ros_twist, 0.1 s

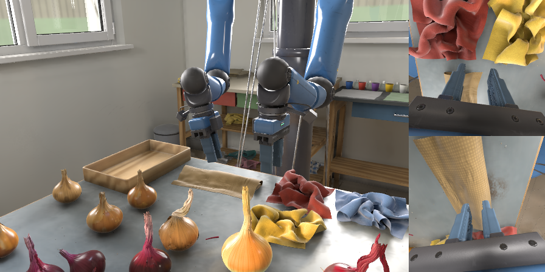R 488 26 77, -4 25 -97, -99 -12 0, 21. L 521 223 107, 0 0 -100, 100 0 0, 40. Base. Camera 1262 589 452, -75 -58 -31, -60 80 -3

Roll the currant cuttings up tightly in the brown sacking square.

right_twist: {linear: {x: -0.019, y: 0.025, z: -0.030}, angular: {x: -0.53, y: -0.07, z: 0.04}}
right_gripper: {position: 0.051}
left_twist: {linear: {x: 0.000, y: 0.000, z: 0.000}, angular: {x: 0.00, y: 0.00, z: 0.00}}
left_gripper: {position: 0.040}
cmd_vel: {linear: {x: 0.000, y: 0.000}, angular: {z: 0.00}}
